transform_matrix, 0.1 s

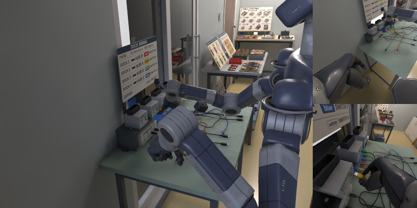R 668 -308 136, 50 -2 -86, -9 -100 -3, 3, tips 18 33 124, 16 58 126, 7 45 62, -10 43 56, -22 42 51. L 364 301 273, -16 -34 -93, -91 42 0, 14, tips 15 -26 124, 16 -68 126, 6 -43 74, -10 -41 66, -21 -39 59. Base. Camera 119 891 714, 41 -83 -38, -90 -42 -6
right matrix: 0.861 -0.088 0.501 0.668 -0.090 -0.996 -0.020 -0.308 0.501 -0.027 -0.865 0.136; gripper: 0.003; thumb: 0.018 0.033 0.124; index: 0.016 0.058 0.126; middle: 0.007 0.045 0.062; ring: -0.010 0.043 0.056; little: -0.022 0.042 0.051
left matrix: -0.391 -0.907 -0.155 0.364 -0.841 0.420 -0.342 0.301 0.375 -0.003 -0.927 0.273; gripper: 0.014; thumb: 0.015 -0.026 0.124; index: 0.016 -0.068 0.126; middle: 0.006 -0.043 0.074; ring: -0.010 -0.041 0.066; little: -0.021 -0.039 0.059
base: 0.000 0.000 0.000

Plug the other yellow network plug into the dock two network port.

right matrix: 0.883 -0.177 0.434 0.668 -0.174 -0.984 -0.046 -0.306 0.435 -0.035 -0.900 0.137; gripper: 0.000; thumb: 0.019 0.047 0.120; index: 0.019 0.043 0.120; ring: -0.010 0.044 0.055
left matrix: -0.391 -0.907 -0.155 0.364 -0.841 0.420 -0.341 0.301 0.375 -0.003 -0.927 0.273; thumb: 0.015 -0.027 0.124; index: 0.015 -0.068 0.126; ring: -0.010 -0.041 0.065
